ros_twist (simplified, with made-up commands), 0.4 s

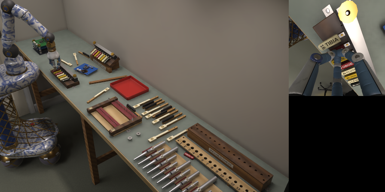R 307 -191 66, 0 0 -100, 53 -85 0, 0, tips 0 -5 146, 6 3 146, -4 4 147. Base. Camera -274 -2200 1153, 47 67 -57, 81 -58 -2

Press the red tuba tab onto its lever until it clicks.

twist: {linear: {x: -0.001, y: 0.001, z: -0.031}, angular: {x: 0.00, y: 0.00, z: 0.00}}
gripper: {position: 0.030}
thumb: {thumb_x: 0.000, thumb_y: 0.000, thumb_z: 0.000}
index: {index_x: 0.000, index_y: 0.000, index_z: 0.000}
middle: {middle_x: 0.000, middle_y: 0.000, middle_z: 0.000}
cmd_vel: {linear: {x: 0.000, y: 0.000}, angular: {z: 0.000}}
